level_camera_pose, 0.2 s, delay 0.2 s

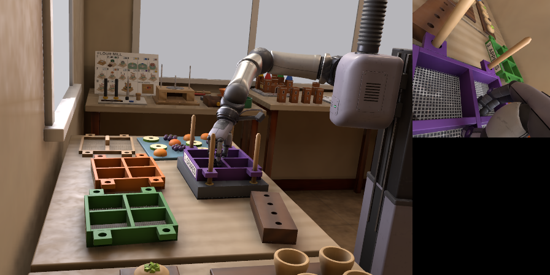R 64 360 1136, 1 100 -3, -49 -2 -87, 23, tips 13 21 105, 19 56 105, 5 57 105, -8 37 47. Base. Camera 420, 2 25 97, 100 -7 0
R516590534501600497451498413023t500500500i500500500m500500500r500500500 B500500500

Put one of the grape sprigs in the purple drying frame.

R516584534501600497451498413037t500493500i500507500m500507500r500498506
